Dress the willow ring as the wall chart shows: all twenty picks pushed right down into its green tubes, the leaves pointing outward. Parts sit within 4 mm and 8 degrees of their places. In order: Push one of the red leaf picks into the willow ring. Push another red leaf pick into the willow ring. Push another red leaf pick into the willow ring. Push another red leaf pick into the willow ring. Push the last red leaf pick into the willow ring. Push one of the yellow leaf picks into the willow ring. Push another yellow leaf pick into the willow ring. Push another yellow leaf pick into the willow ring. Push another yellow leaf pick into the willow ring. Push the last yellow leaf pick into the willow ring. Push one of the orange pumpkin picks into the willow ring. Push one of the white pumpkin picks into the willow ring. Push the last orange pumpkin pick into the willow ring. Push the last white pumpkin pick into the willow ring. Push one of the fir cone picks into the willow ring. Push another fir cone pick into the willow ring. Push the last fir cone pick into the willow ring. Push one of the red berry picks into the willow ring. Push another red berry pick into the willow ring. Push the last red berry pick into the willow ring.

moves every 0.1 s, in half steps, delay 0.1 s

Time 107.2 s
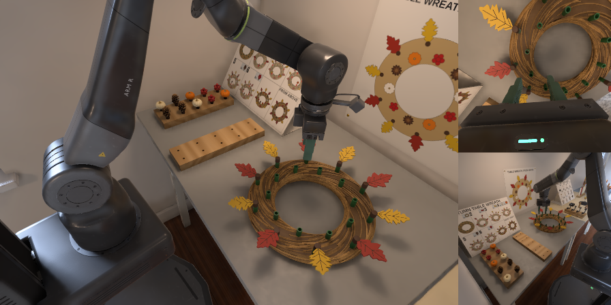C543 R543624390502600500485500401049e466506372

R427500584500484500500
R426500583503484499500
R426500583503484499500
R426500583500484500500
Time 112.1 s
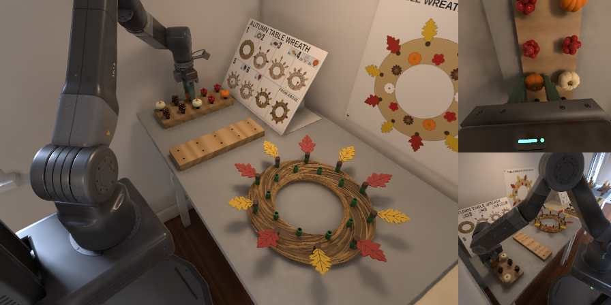C543 R456645491503600502552501414036e426526424

hold
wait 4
R497492501
R497480501
R498464499
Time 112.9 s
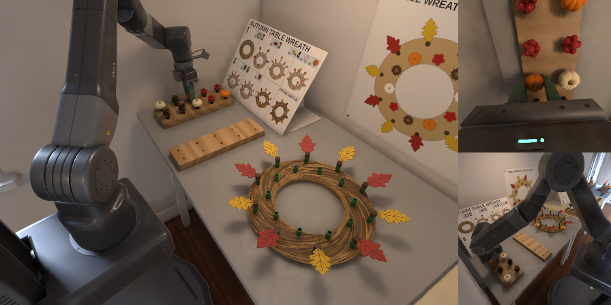C543 R456644491503600502552500414036e426525423

R498452499
R501438494
R505426484
R517424461
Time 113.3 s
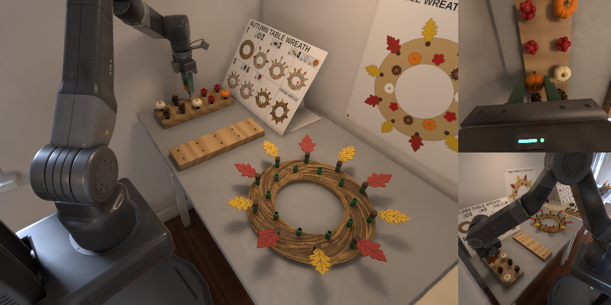C543 R457632490503600502552500414036e426518416

R528430440500500500500
R537452420
R544478409
R547496404
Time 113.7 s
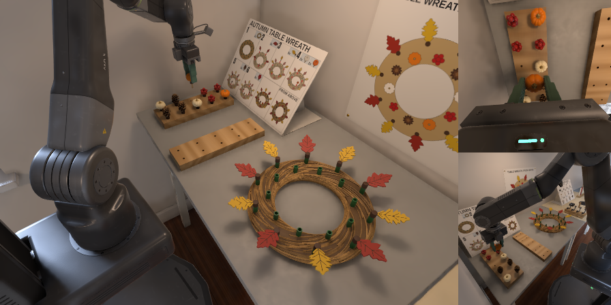C543 R464619476503600503552501414036e428508402

R548500403
R548500403
R546502402
R546502402
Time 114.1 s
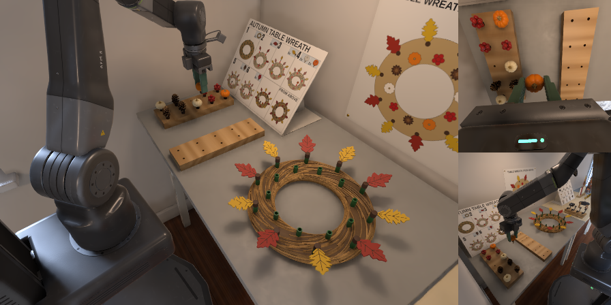C543 R475618455502600503552501414036e432501390

R548502403
R547500404
R547500404
R546502402
